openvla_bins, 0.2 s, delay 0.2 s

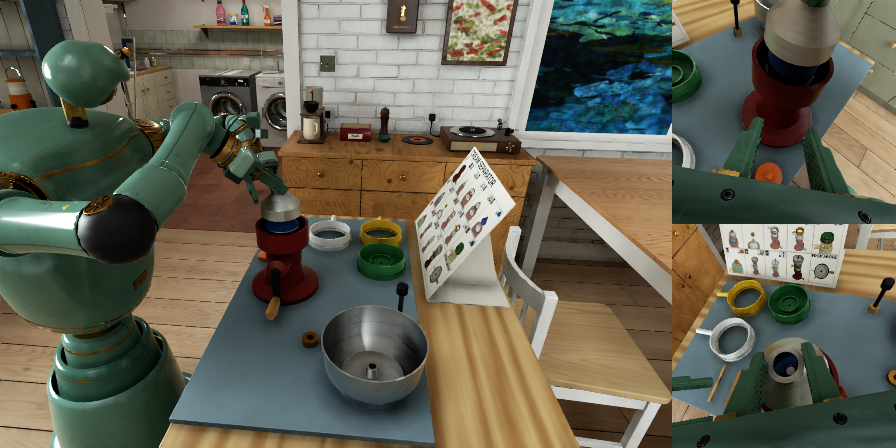R -124 -84 862, 70 47 55, 37 42 -83, 35. L -179 -70 1003, 34 87 -37, -90 19 -38, 41. Base. Camera 593, 1 -89 -45

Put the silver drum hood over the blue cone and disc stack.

128 129 128 128 128 128 61 128 128 128 128 128 128 94 128 128 128
